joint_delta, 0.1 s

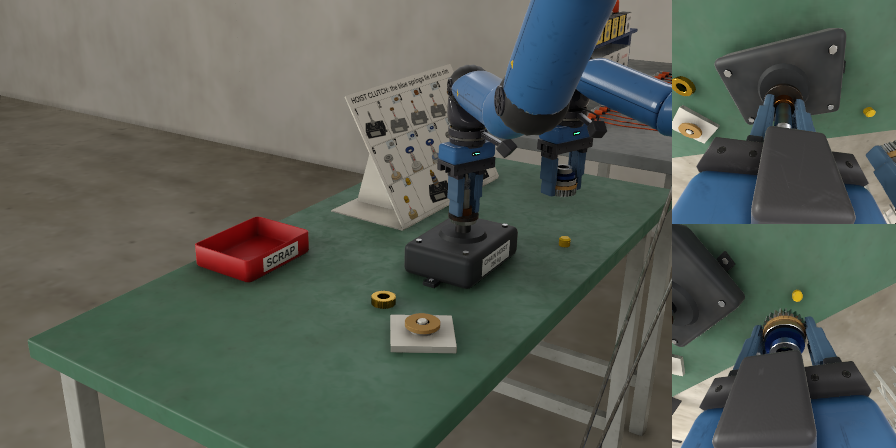R joints -3 11 88 0 -100 2, 508 -196 134, 0 0 -100, 1 -100 0, 57. L joints -25 29 59 0 -88 24, 556 -2 116, 0 0 -100, 0 -100 0, 29. Torso joints 845. Base. Camera -533 915 650, 80 -47 -37, -51 -86 -1

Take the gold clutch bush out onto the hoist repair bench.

R500500502500498500490 L500498513500489500471 B500500500
